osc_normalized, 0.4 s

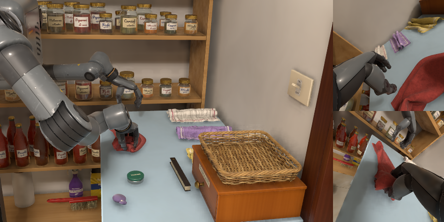R 410 59 19, 7 14 -99, 35 92 15, 5, tips 18 41 121, 25 62 124, 6 63 124, -14 59 121. L 438 277 103, 9 0 -100, -99 -8 -9, 49, tips 16 -14 123, 27 -80 124, 6 -80 124, -16 -80 121. Base. Camera 342 -1144 630, 17 92 -36, 99 -16 4

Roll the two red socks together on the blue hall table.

[0.012, 0.021, 0.057, -0.214, 0.079, 0.006, 0.93, -0.010, -0.101, 0.045, 0.006, 0.055, 0.024, 0.000, 0.023, 0.011, 0.000, 0.000, 0.000, 0.000, 0.000, 0.000, 0.000, 0.000, 0.000, -0.03, 0.000, 0.000, 0.000, 0.000, 0.000, 0.000, 0.000, 0.000, 0.000, 0.000, 0.000, 0.000, 0.000, 0.000, 0.000]
